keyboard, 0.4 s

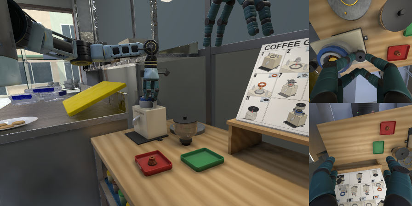R 175 -65 399, 0 100 0, -36 0 93, 112, tips 19 -66 131, 19 66 131, -19 66 131, -19 -66 131. L -27 120 801, -8 100 -2, 27 0 -96, 18, tips 19 17 130, 19 -17 131, -19 -7 127, -19 4 126. Base. Camera 324, -1 18 98, 100 6 0

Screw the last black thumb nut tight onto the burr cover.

L> x15
